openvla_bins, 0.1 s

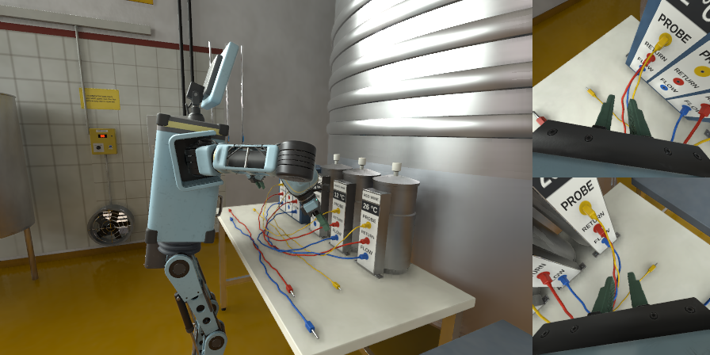R 229 186 967, 55 84 4, -18 17 -97, 24. L -32 60 1635, 35 72 60, 79 11 -60, 24. Base. Camera 546, 1 -98 -18

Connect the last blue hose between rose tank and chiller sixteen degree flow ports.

123 135 115 128 142 130 56 120 133 124 128 116 125 56 128 128 128
